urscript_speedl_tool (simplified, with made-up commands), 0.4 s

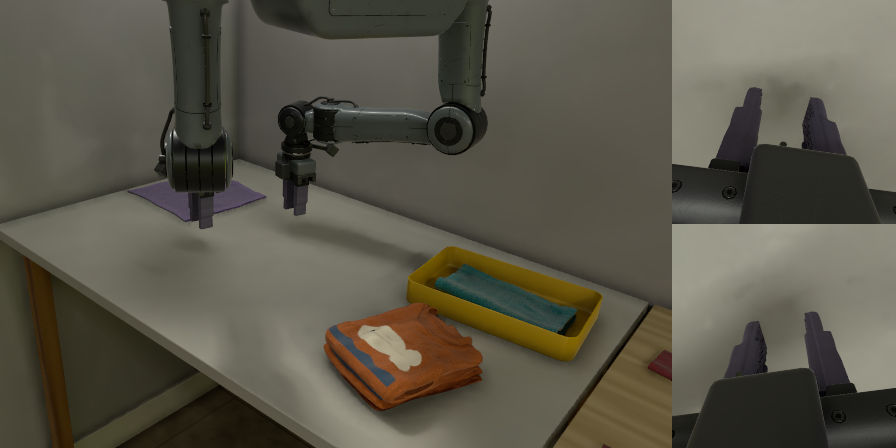R -62 556 1352, 0 100 0, -58 0 81, 34. L -258 555 1250, 0 100 0, 58 0 -81, 36. Base. Camera 612, 2 40 92, 100 -6 0

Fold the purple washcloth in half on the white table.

right: speedl(in_tool([-0.012, 0.094, -0.002, -0.04, 0.01, -0.08]), a=5)
right: rq_move(163)
left: speedl(in_tool([0.016, -0.061, -0.002, 0.04, 0.01, -0.10]), a=5)
left: rq_move(157)
set_base([0.000, 0.000, 0.000])
